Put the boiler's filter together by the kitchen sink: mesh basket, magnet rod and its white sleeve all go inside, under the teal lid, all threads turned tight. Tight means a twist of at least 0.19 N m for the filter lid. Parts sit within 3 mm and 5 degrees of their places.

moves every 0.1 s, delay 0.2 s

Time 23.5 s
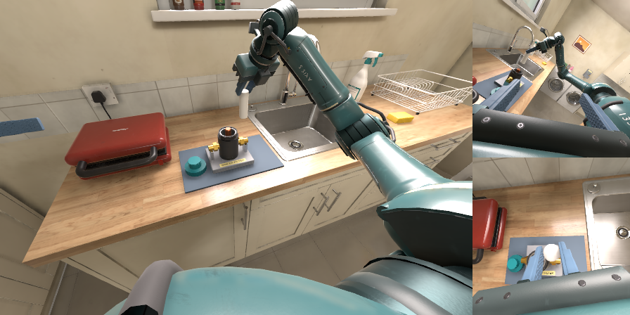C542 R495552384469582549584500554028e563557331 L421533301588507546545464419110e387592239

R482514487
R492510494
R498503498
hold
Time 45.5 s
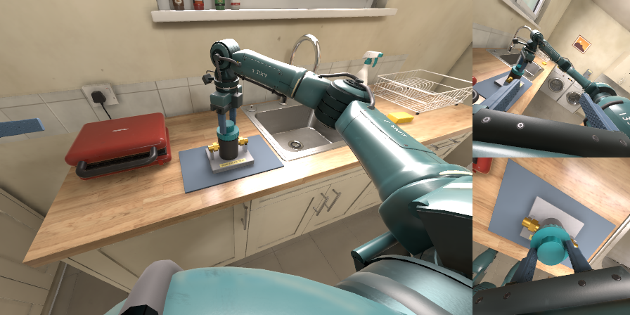C542 R487579376499600500527500596053e549539335 L421533301588507546545464419110e387592239

R500501500500444500500
R500501500500444500500
R500500500500444500500
R500499500500448500500
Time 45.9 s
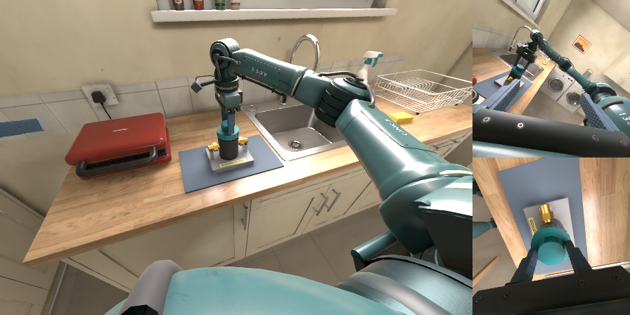C542 R487579376499600500447500585053e549539335 L421533301588507546545464419110e387592239

R500500500500468500500
R500500500500488500500
hold
R500500500499500500479
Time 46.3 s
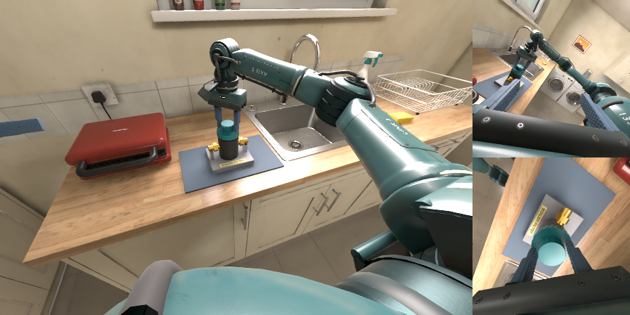C542 R487579376499600500408499540053e549539335 L421533301588507546545464419110e387592239

hold
R500500500500501500500
hold
R501500500500504500500
